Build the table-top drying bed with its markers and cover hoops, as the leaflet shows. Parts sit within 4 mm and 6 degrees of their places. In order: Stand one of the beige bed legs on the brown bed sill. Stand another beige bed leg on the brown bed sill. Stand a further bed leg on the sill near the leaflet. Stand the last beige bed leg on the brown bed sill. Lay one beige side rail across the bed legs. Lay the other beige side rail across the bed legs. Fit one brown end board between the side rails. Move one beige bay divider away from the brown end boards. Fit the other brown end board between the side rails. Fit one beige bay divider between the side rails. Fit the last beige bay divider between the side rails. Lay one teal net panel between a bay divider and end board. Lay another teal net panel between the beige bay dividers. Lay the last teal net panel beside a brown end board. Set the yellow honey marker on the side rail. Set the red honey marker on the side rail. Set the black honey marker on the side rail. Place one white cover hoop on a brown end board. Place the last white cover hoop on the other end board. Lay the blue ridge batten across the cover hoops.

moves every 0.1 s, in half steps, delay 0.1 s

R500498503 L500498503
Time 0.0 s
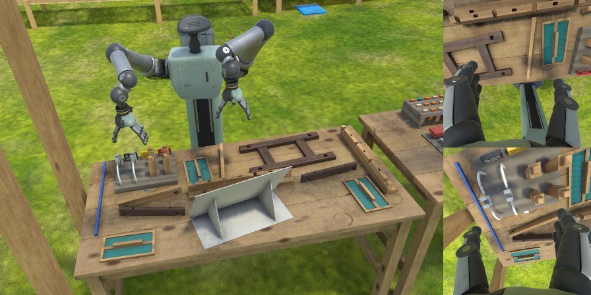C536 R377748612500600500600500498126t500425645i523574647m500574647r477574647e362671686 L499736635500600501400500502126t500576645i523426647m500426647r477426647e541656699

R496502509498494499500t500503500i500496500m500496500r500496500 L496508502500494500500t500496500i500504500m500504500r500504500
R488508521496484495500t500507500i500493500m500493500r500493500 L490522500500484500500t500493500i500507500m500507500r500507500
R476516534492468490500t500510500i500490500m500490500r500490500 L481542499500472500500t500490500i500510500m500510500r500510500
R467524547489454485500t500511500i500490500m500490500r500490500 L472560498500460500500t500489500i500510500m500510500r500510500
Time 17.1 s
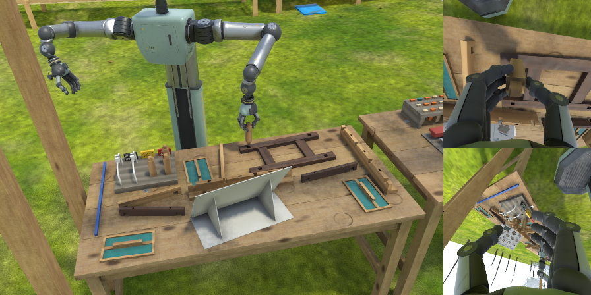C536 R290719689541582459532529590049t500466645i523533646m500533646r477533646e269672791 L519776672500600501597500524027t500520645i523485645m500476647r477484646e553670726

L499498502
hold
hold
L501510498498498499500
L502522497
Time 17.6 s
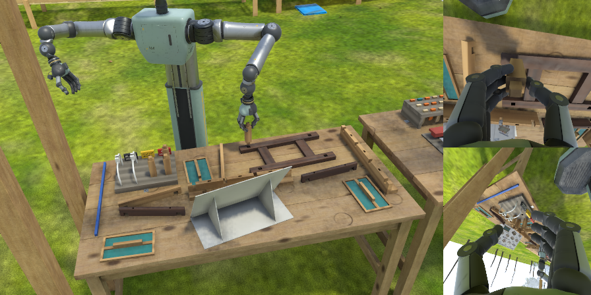C536 R290719689541582459532529590049t500466645i523533646m500533646r477533646e269672791 L518776672500600501597500524027t500520645i523485645m500476647r477484646e553670726

L501524498498498499500
L500520500
L499518502
L500518503
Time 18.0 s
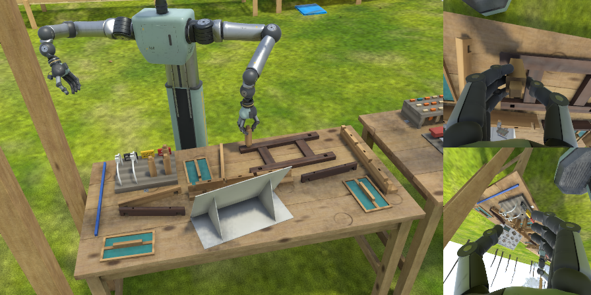C536 R290719689541582459532529590049t500466645i523533646m500533646r477533646e269672791 L518781671501600500597499525027t500520645i523485645m500476647r477484646e553671723

L502516501
L502514501
L499508502
hold
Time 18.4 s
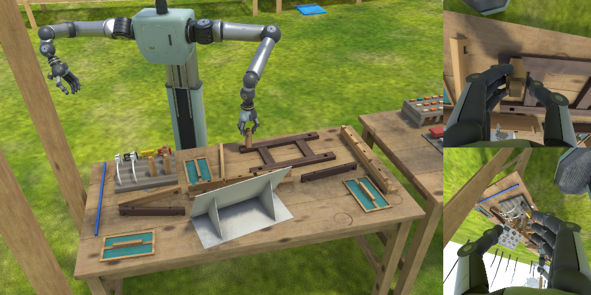C536 R290719689541582459532529590049t500466645i523533646m500533646r477533646e269672791 L518785671501600500597499525027t500520645i523485645m500476647r477484646e552671721

L500500503
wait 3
Lt500495498m500509497
L499498502t500501500m500501500
Li500499500m500499500r500499500
hold
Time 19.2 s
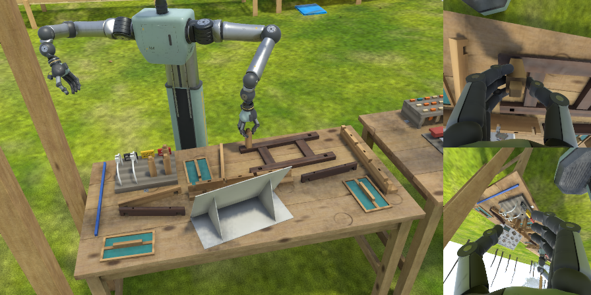C536 R290719689541582459532529590049t500466645i523533646m500533646r477533646e269672791 L518785671501600500597499525028t500521645i523485645m500475647r477485646e552671721

Lt500501500i500498500m500499500r500498500
Li500498500r500498500
L502498501t500505500i500493500m500496500r500493500
L500482503t500507500i500487501m500493499r500487500
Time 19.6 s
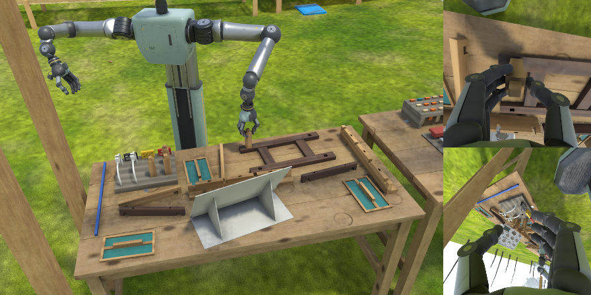C536 R290719689541582459532529590049t500466645i523533646m500533646r477533646e269672791 L518785671501600500597499525031t500522645i523484645m500473647r477483646e552671721

L500462503t500501500i500491501m500499499r500491501
L499446502t500502500i500490501m500499499r500491500
L499440502t500505500i500491500m500498500r500492500
L490448498500506500500t500508500i500493500m500494500r500493500
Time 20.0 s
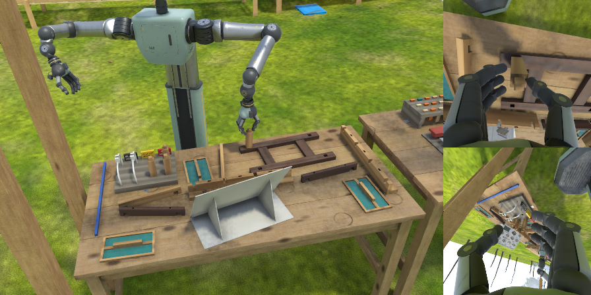C536 R290719689541582459532529590049t500466645i523533646m500533646r477533646e269672791 L518778671501600500597500525039t500526645i523473646m500470646r477473646e553670725

L473462493500512500500m500496500r500496500
L443480484500524500500t500505500m500498500
L414492473500538500500m500501500
L391500467503548500500
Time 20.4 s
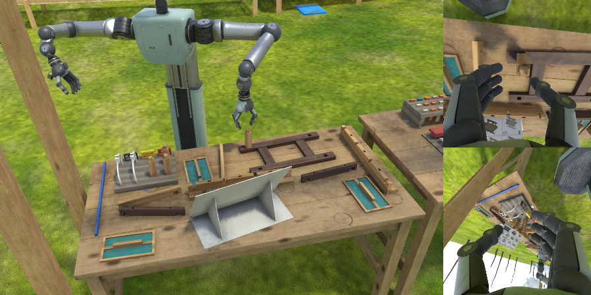C536 R290719690541582459531529590049t500466645i523533646m500533646r477533646e269672791 L512770669500600499599500516050t500533645i523467646m500465647r477467646e553670723

L381500465503552500500
L376500464500554500500e443510376
L378500465500554500500
L376498464499556502500
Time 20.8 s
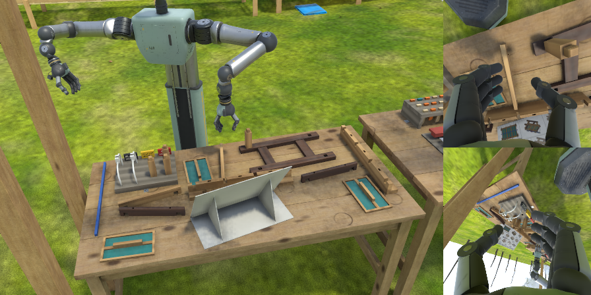C536 R290719689541582459532529590049t500466645i523533646m500533646r477533646e269672791 L487770661501600500598500478050t500534645i523467646m500466647r477466646e543673698

L375500466499556502500e406502390
L376500464500554500500e394490393
L374498463500554500500e387478403
L376498464499554502500e382474417
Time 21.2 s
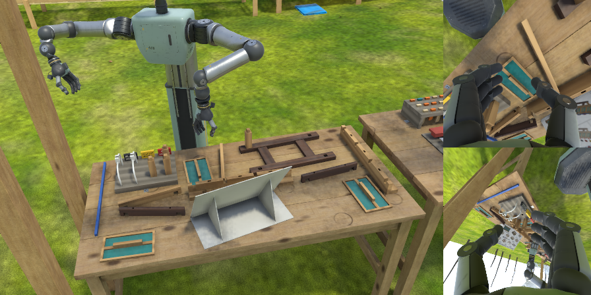C536 R290719689541582459532529590049t500466645i523533646m500533646r477533646e269672791 L459770654501600500580500440050t500534645i523467646m500466647r477466646e524672674

L379498464499554502500e381480433
L379500464500554500500r500501500
L382502466500552500500
L393498468499548502500
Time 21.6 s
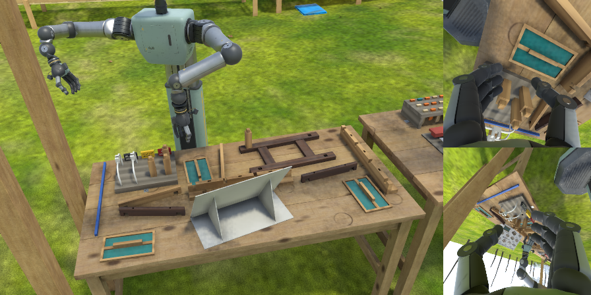C536 R289720689541582459532529590049t500466645i523533646m500533646r477533646e269672791 L432771645501600500550500413050t500534645i523467646m500466647r477467646e497669659

L408498474499542502500
L437498482499530502500
L465498490499518502500
L486498495
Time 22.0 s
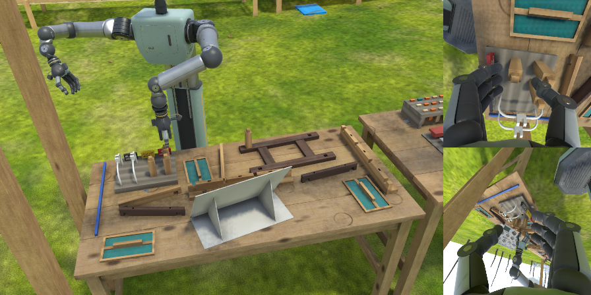C536 R289720689541582459532529590049t500466645i523533646m500533646r477533646e269672791 L412771640500600500521500402050t500534645i523467646m500466647r477467646e478669654

hold
L503500502500500500500
L503500502
hold
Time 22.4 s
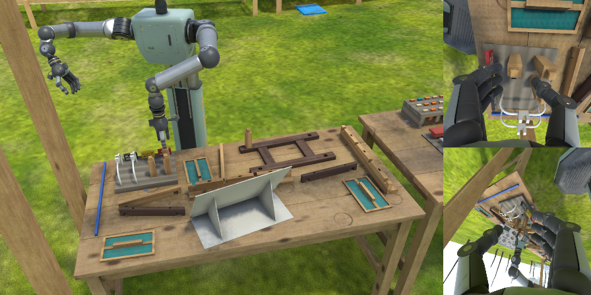C536 R289719690541582459532529590049t500466645i523533646m500533646r477533646e269672791 L410771639500600500517500402050t500534645i523467646m500466647r477467646e475669654

hold
hold
hold
hold
L506498502
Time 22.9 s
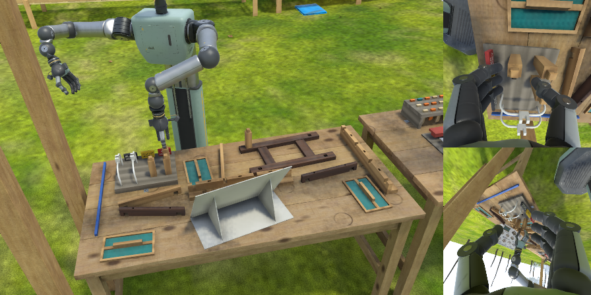C536 R289719690541582459532529590049t500466645i523533646m500533646r477533646e269672791 L410771639500600500517500401050t500534645i523467646m500466647r477467646e475669654

hold
hold
hold
L502518504
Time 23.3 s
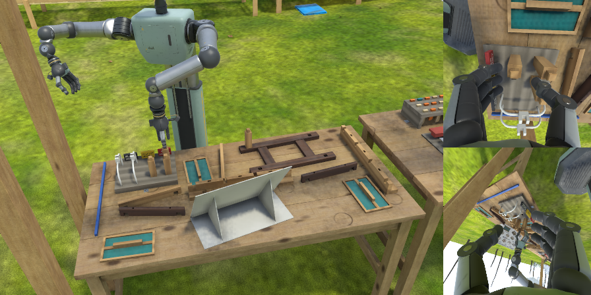C536 R289719689541582459532529590049t500466645i523533646m500533646r477533646e269672791 L410771639500600500517500402050t500534645i523467646m500466647r477467646e476669654

L503536507502500501500
L503546507
L502546504t500499500i500501500m500502500r500501500
L503538502t500495500i500505500m500505500r500504500e492516501
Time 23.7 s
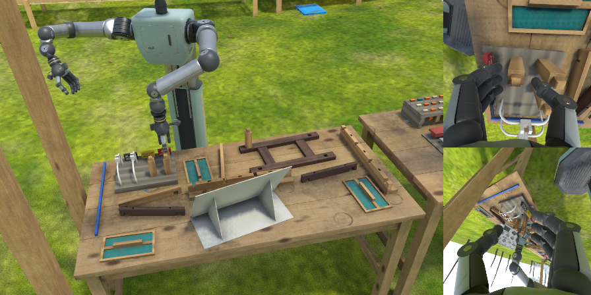C536 R289719689541582459532529590049t500466645i523533646m500533646r477533646e269672791 L410779640500600501517501402050t500534645i523467646m500466647r477467646e475673654

L503528502t500492500i500508500m500508500r500508500
L503512500t500489500i500511500m500511500r500511500
Lt500489500i500511500m500512500r500511500
Lt500496499i500501500m500502499r500501500
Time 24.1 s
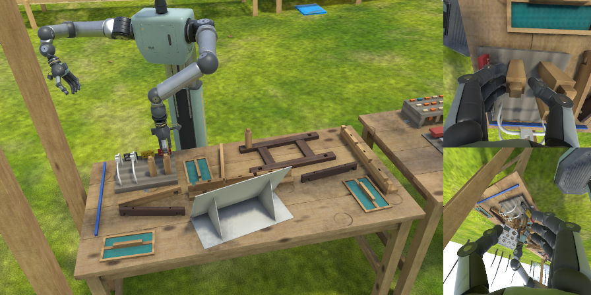C536 R289719690541582459532529590049t500466645i523533646m500533646r477533646e269672791 L410784640500600501517501402034t500526645i523475646m500475647r477476646e474676654

Lt500487496i500506499m500507498r500505499
Lt500477490i500510497m500513496r500510497
Lt500471486i500515495m500518494r500515495
Lt500474488i500511496m500519494r500515495
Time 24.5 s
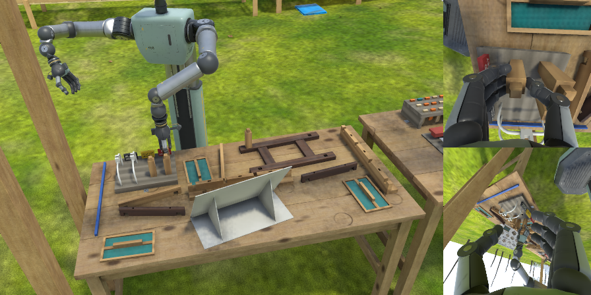C536 R289719689541582459532529590049t500466645i523533646m500533646r477533646e269672791 L410784640500600501517501402026t500520643i523484645m500476647r477478646e474676654

Lt500480492i500505499
Lt500487495i500498501r500506498
Lt500489496i500496502m500523493r500501500
Lt500490497i500496502m500522494r500500501
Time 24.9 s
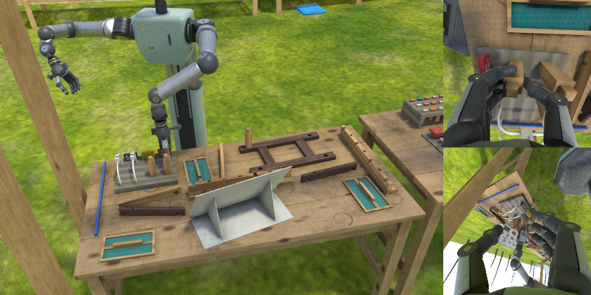C536 R289719690541582459532529590049t500466645i523533646m500533646r477533646e269672791 L410784640500600501517501402026t500517643i523490643m500473647r477485644e474676654

Lt500491497i500497501m500521494r500499501
Lt500491497i500498501m500520494r500498501
Lt500492497i500498501m500519495r500497501
Lt500493497i500498501m500518495
L500500503t500494498i500498501r500496501
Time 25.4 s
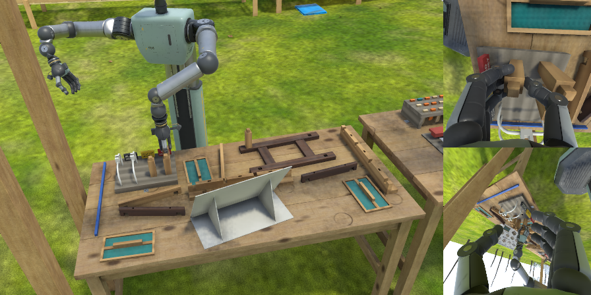C536 R289719689541582459532529590049t500466645i523533646m500533646r477533646e269672791 L410784640500600501517501402027t500518644i523486645m500474647r477485645e474676654

Li500498500m500517495
L502498501t500494498
Lr500496501
hold
L502490501
L502476501
L502462501t500491497i500502500m500519495r500499501
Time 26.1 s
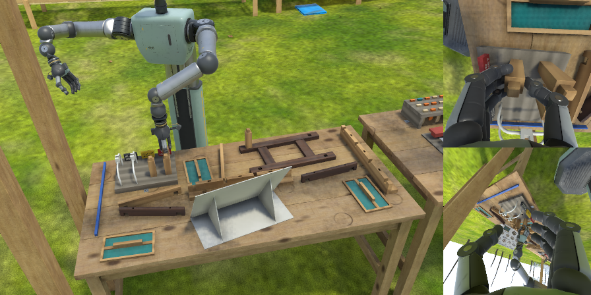C536 R289719689541582459532529590049t500466645i523533646m500533646r477533646e269672791 L410783640500600501517501402027t500519644i523484645m500474647r477484645e474675654

L502452501
L505440503t500489496m500520494r500500501
L509424504500498500500t500488495i500502499e513452502
L531420505500492500500t500487495i500503499r500501500e533434506
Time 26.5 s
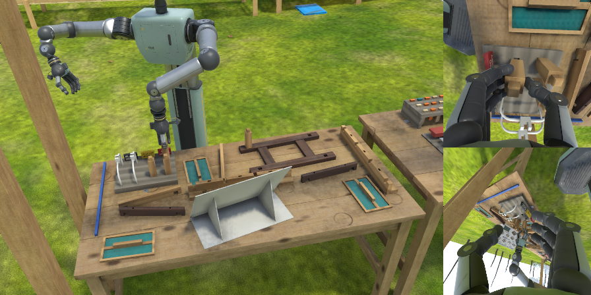C536 R289719689541582459532529590049t500466645i523533646m500533646r477533646e269672791 L410774640500600501517501402027t500519644i523486645m500475648r477485645e476670654

L565434509500484500500t500488496i500502500m500518495e564444513
L598456513500476500500t500489496i500501500r500499500e590470522
L622478515502470501500t500490497i500499500m500517495e612490532
L629492515502468501500t500491497i500499500m500515495e615500542
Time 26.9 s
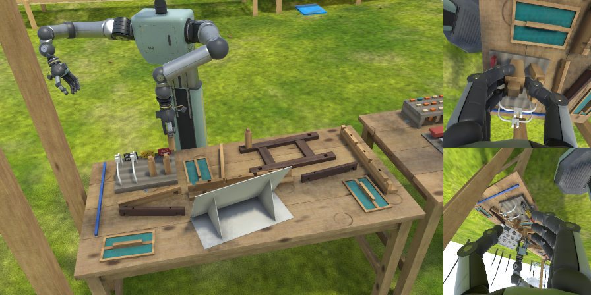C536 R289719690541581459532529590049t500466645i523533646m500533646r477533646e269672791 L422759641500600500528500404027t500519644i523488644m500474648r477485646e489659657

L629496515500468500500e609502550
L631496516501468498500t500492498i500499501m500517495r500498501
L628494517500468500500m500518495
L629494518500468500500
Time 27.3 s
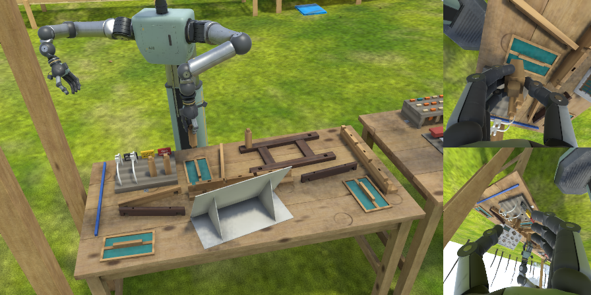C536 R290719689541582459531529590049t500466645i523533646m500533646r477533646e269672791 L450758644499600500550500414027t500519644i523487644m500474648r477484646e515659668

L627496521501468498500i500499500m500514496
L628496524501468498500t500493498r500497501
L629496525500470500500t500494498i500498500m500513496r500496501
L624496529500470500500t500495499m500512497
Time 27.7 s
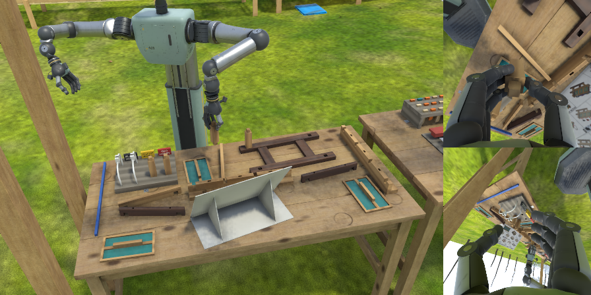C536 R289719689541582459532529590049t500466645i523533646m500533646r477533646e269672791 L478757648499600500570500429027t500519645i523486645m500475648r477484646e536663687

L623496533501470498500t500496499i500498501
L601496527500476500500
L568496518500484500500
L542498513501490498500
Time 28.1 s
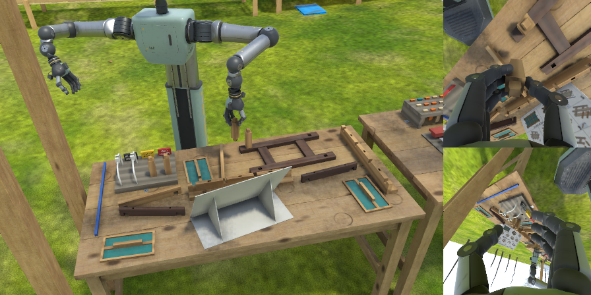C536 R290719690541582459531529590049t500466645i523533646m500533646r477533646e269672791 L504757653499600500583501445028t500520645i523484646m500475648r477483646e548669709

L532498510501492498500
L534496511501492498500m500511497
Re499500502 L537496514500492500500e509496526
L537498514498490499500r500497501e509496529
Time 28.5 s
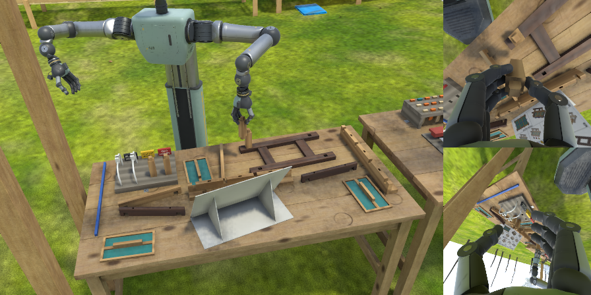C536 R289719689541582459532529590049t500466645i523533646m500533646r477533646e269672791 L512756656499600501587501451028t500520645i523484646m500475648r477483646e551671715

L557498520498486499500e511496540
Re498496499 L589496531500478500500e513490561
Re498496499 L612494542500474500500e513474572
L623496548500472500500e506458571
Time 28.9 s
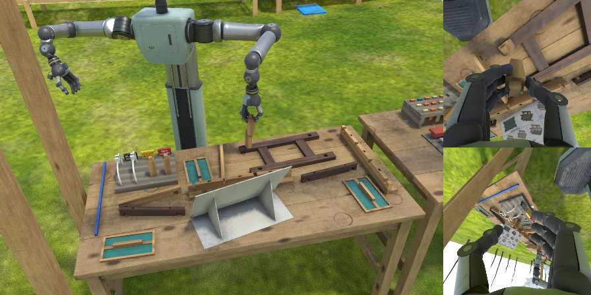C536 R290719689541582459531529590049t500466645i523533646m500533646r477533646e269672791 L525756660499600500592501461028t500520645i523484646m500475648r477482646e553669725

L622494549500472500500e501448557
L617494549500472500500e497438547
L616494550498472499500e493438534
L618494551500474497500
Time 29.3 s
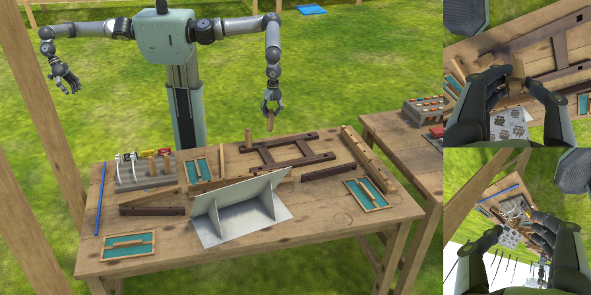C536 R290719690541582459532529590049t500466645i523533646m500533646r477533646e269673791 L552755670499600501598501481028t500520645i523484646m500475648r477482647e554659738

L617494553500474500500
L618496554500472500500t500497499i500499500m500510498
L617498553500472500500i500498500
L615502552501474498500m500511497
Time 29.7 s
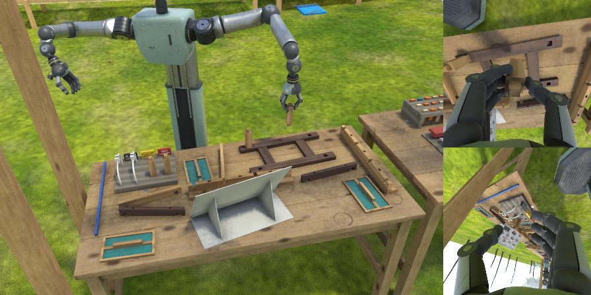C536 R290719689541582459532529590049t500466645i523533646m500533646r477533646e269672791 L577754680499600500600501501028t500520645i523484646m500475648r477482647e553652743

L607520549500476497500i500499500m500512497
L592550543500478497500t500496498m500513496r500499500
L569570531501484498500t500494498i500501500m500514496
L539580518500492500500t500492498i500502500m500514496r500501500
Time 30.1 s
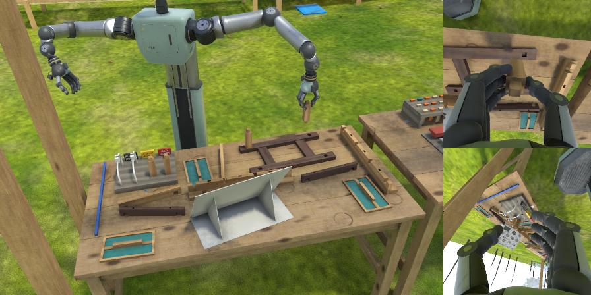C536 R290719689541582459532529590049t500466645i523533646m500533646r477533646e269672791 L601760691499600500598501520028t500521645i523483646m500476648r477482647e553655738

L516572509498496499500t500489497i500503499m500515496
L505548503t500489496i500503499
L499522502m500512496
Lt500493498i500499500m500511497r500499500
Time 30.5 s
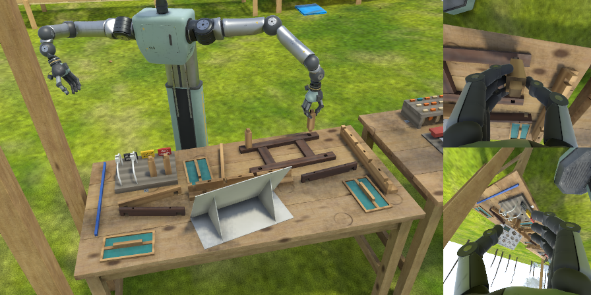C536 R290719689541582459531529590049t500466645i523533646m500533646r477533646e269672791 L607775693499600500597501524027t500520645i523485645m500476648r477482647e554663731

L498500503t500496499i500498501m500510497r500498500
hold
Lm500513496r500499500
hold
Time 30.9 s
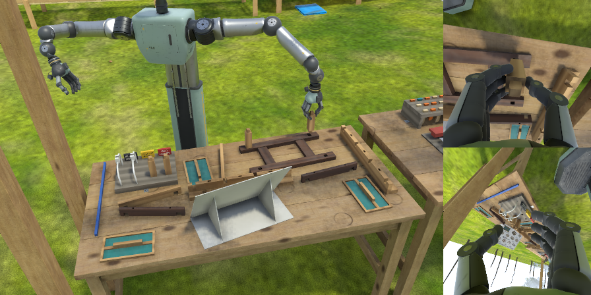C536 R290719689541582459531529590049t500466645i523533646m500533646r477533646e269672791 L606776693499600500597501524028t500521645i523484646m500475648r477482646e554663731

hold
hold
hold
L498498503
L496498502
